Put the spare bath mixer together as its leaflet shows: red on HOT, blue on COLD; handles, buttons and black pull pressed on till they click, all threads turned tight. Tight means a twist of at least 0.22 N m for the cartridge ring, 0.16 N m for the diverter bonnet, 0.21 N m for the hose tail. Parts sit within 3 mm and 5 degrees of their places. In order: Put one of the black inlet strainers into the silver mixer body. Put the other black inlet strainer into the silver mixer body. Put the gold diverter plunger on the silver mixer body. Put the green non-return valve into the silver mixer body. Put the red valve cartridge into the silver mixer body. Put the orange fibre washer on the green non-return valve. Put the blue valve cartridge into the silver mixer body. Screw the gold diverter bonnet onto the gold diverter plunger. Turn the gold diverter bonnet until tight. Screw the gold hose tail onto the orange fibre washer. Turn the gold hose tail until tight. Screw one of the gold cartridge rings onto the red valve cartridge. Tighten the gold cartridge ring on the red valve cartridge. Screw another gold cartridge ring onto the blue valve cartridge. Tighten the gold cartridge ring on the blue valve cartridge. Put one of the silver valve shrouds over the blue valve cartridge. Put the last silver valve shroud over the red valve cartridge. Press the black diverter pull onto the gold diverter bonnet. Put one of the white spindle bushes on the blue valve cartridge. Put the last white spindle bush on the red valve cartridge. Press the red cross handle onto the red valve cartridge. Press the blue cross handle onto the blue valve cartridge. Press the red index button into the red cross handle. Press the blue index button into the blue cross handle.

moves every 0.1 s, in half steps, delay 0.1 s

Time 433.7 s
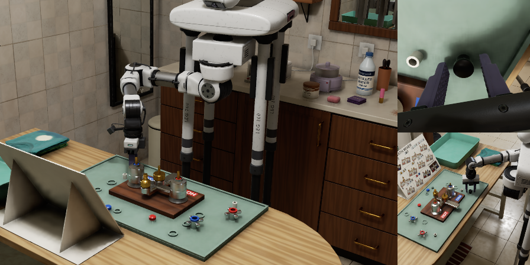C522 R445731732499600501506499600042e439666822

hold
hold
hold
hold
hold
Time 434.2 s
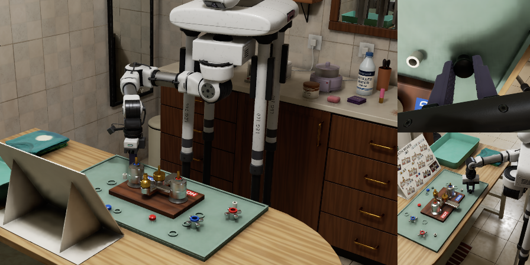C522 R445731732499600501506499600024e439666822

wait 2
R504478494
R509456485
R520440465
R532434446
R539432432
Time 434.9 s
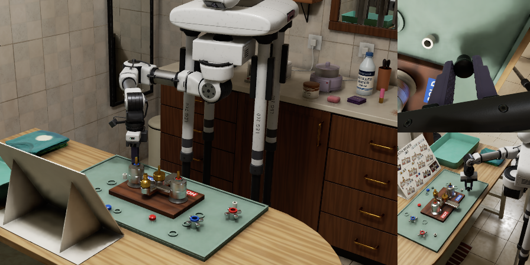C522 R449719725499600501507499600024e436660814

R541434429
R543436425e478472410
R545442423e484470405
R548452419e491466401
R548460415e497468396
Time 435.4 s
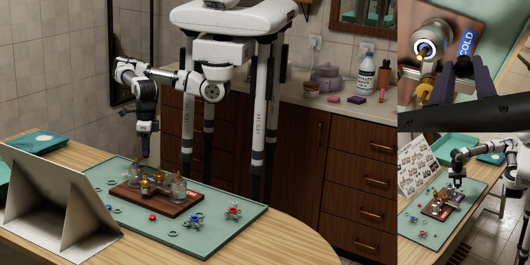C522 R460703704499600501507499600024e431651789

R548464415e503474396
R545474421e506482408
R534494442
R520514465
R509514485
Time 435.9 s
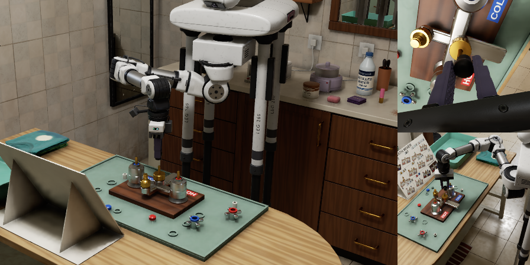C522 R470698687499600502507499600024e432646769

R502506496
hold
hold
R498510500
R498518500
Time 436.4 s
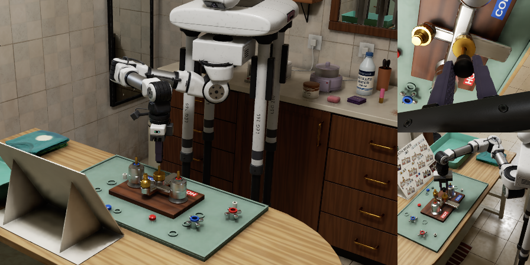C522 R471701686499600501507499600024e432648767

R500520500
R500516500
R500514500
R500514502
R500510502
